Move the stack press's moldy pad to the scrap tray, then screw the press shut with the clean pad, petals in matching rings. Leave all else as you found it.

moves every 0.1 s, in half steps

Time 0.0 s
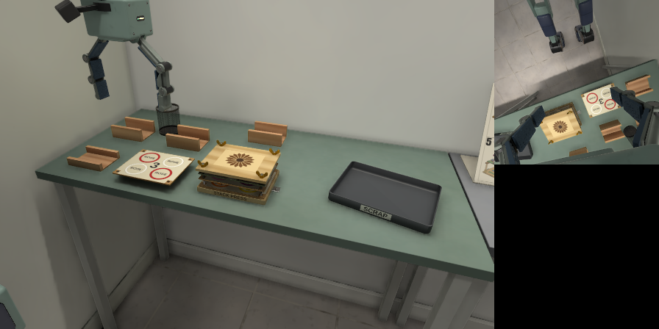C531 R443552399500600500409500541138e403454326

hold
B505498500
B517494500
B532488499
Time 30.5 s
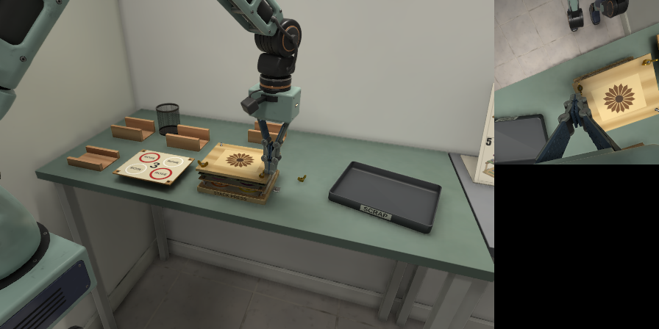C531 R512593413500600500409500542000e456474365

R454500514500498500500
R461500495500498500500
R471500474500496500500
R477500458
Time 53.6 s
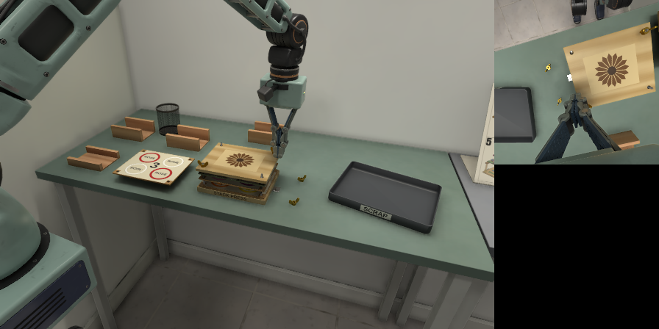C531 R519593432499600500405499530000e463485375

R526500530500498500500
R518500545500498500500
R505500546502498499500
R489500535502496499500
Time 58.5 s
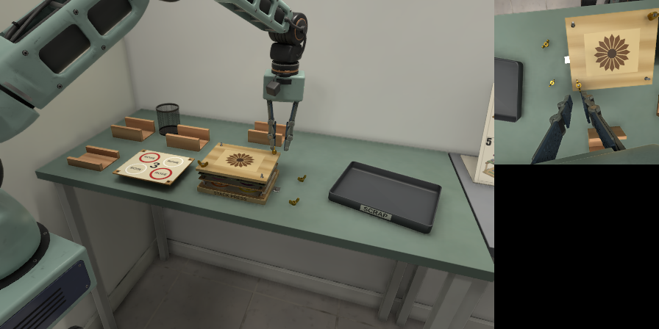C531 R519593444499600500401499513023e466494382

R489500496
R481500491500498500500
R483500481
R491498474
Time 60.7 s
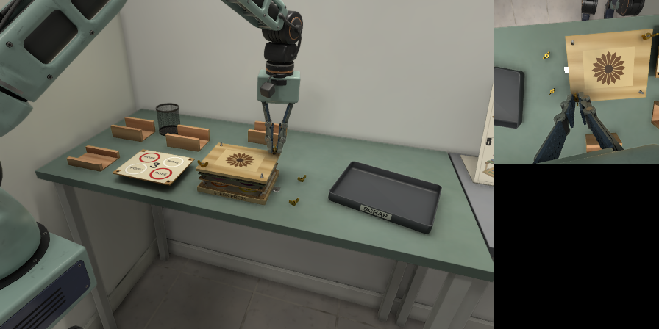C531 R516592438499600501401499512011e463487377

R501480497
R505474491500506500500
R513474485500516500500
R523482472500526500500
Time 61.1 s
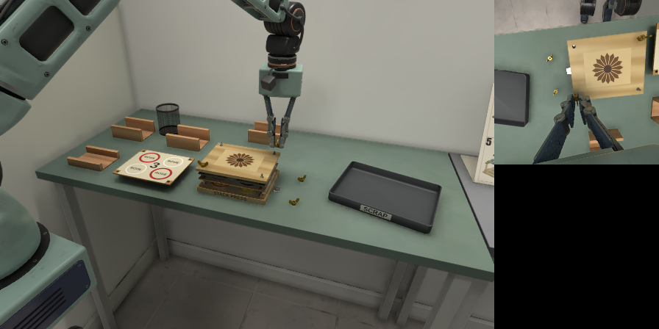C531 R517587436500600501402500517011e462485375

R527494462500532500500
R532502458500536500500
R534502459500538500500
R532502459498536501500
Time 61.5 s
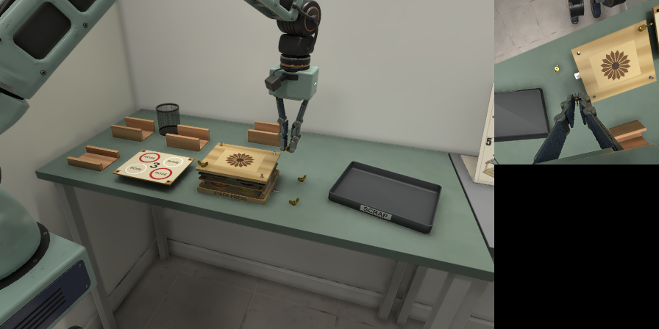C531 R524586427500600501409500542011e463484372

R529504461500536500500
R525514467500538500500
R518524477500538500500
R510538487500536500500
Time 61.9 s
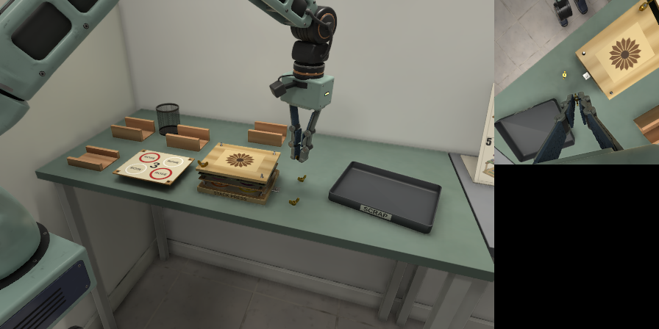C531 R530589420499600501425499566011e465484371

R504546494500536500500
R502550499499536498500
R501552502500536500500
R500552500500536500500
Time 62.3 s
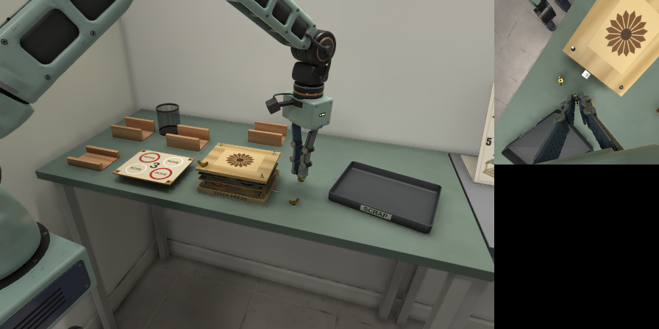C531 R530600420499600500446499584011e467489375

R500550500500536500500
R500544500500528500500
R500536500500516500500
R500524500502508499500
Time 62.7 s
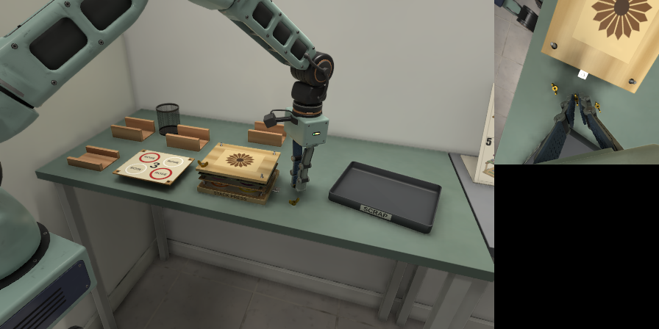C531 R530609420499600500464499593011e468493378

R498514501
R500504500
hold
hold
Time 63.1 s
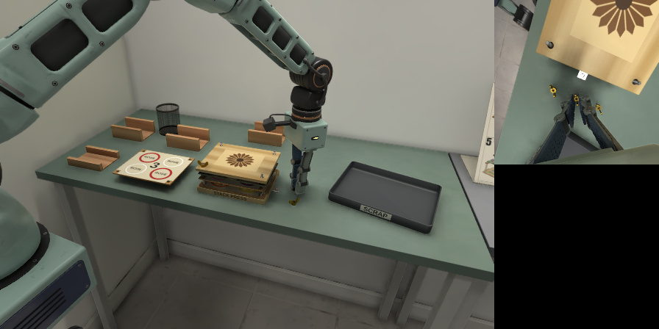C531 R530611420499600501466499594011e469494378

R500502500500500500512
hold
hold
hold
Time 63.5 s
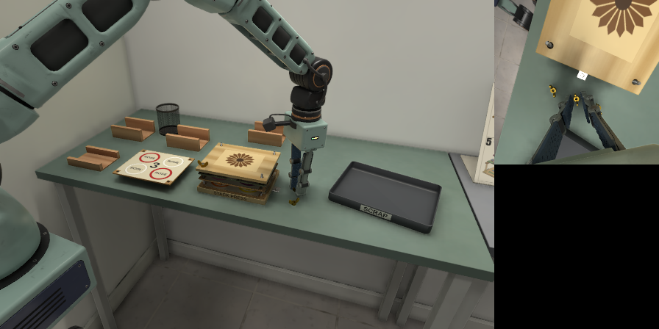C531 R530611420499600501466499594022e469494378

R500496500
R500484500
R500462500500502500500
R500436500500504500500
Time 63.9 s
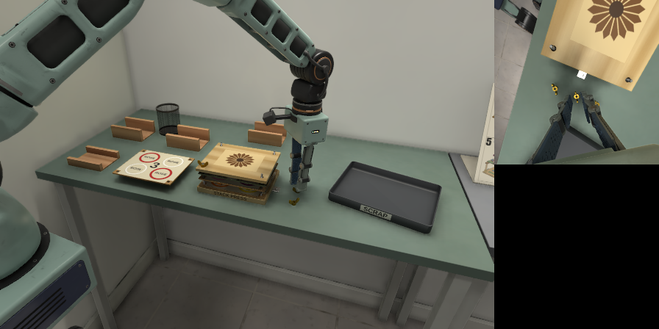C531 R530606420499600501467499594023e468492378

R496420500500506500500
R487414499500508500500
R467428499498512501500
R442450502498516501500
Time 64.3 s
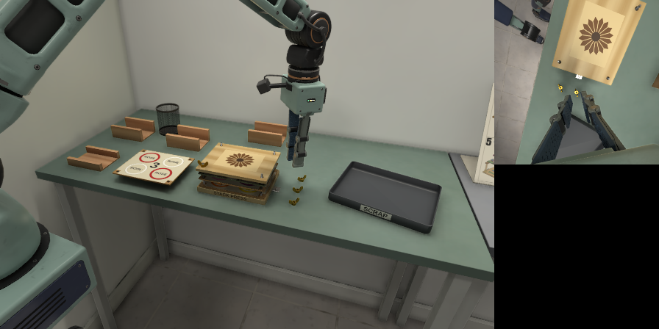C531 R525589419499600501474499597023e461483374

R420474502498520501500
R403488503500524500500
R392498504500524500500
R390502503498524501500
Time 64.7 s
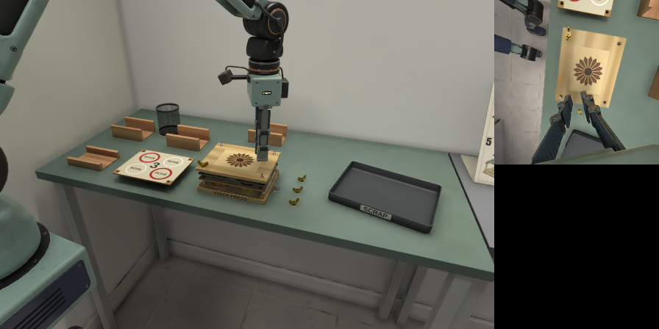C531 R503587420500600501491499600023e447472372

R390502503498526501500
R391502505501526502500
R396502502501524502500
R409502503498520501500
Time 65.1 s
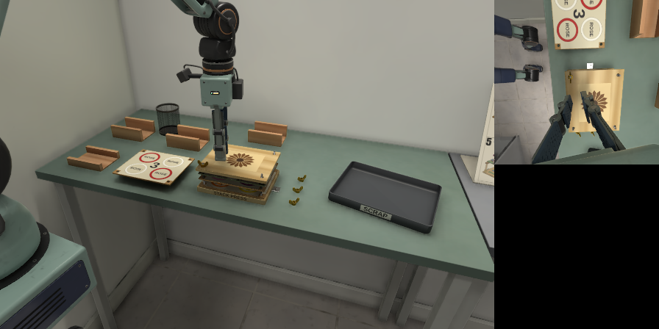C531 R480587420500600501510499600023e434465368

R429502503498516501500
R452500501499512503500
R478500499
R491500500
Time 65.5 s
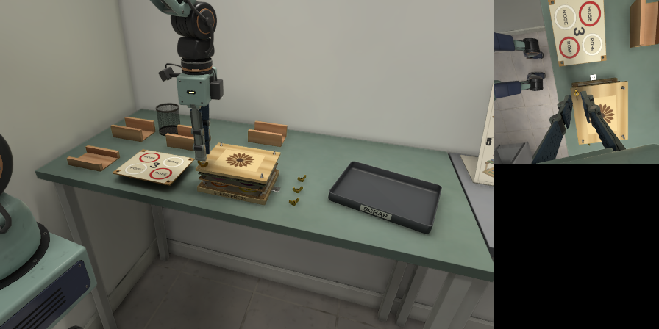C531 R472587421500600500517500599023e428463367

R498500501500500500500
R500500500
hold
R500504500
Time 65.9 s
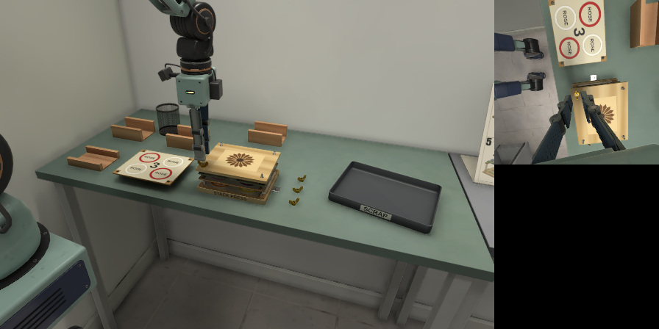C531 R471587421500600500517500599023e428463366

R500512500
R500522500
R500528500500498500500
R501526502
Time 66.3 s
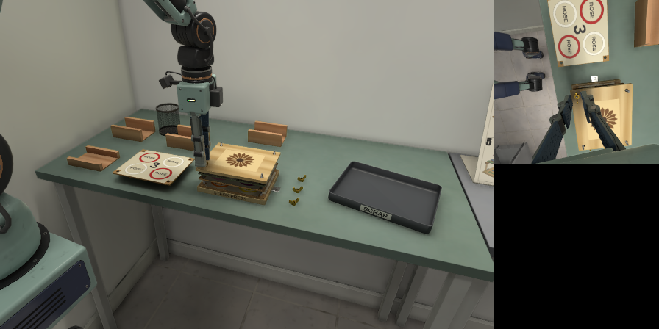C531 R471591421500600500516500599023e429464369

R500520500
R500510500
R500504500
hold
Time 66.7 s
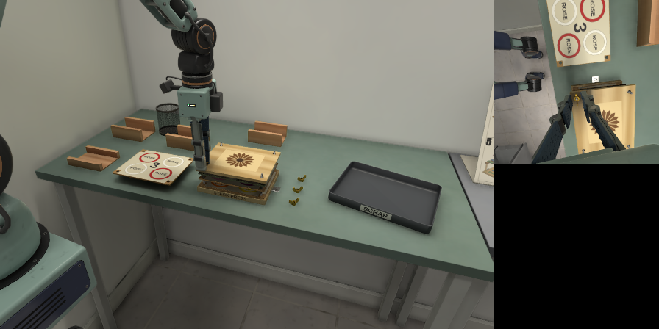C531 R471594421500600500516500599023e430465370

R500500500500500500477
hold
hold
hold
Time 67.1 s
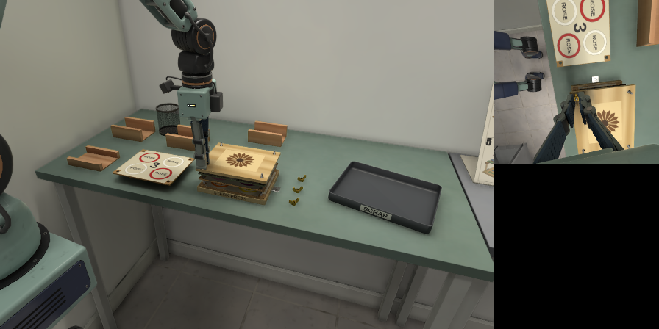C531 R471594421500600500516500599011e430465370

hold
hold
R500500500500474500500
R500500500500430500500
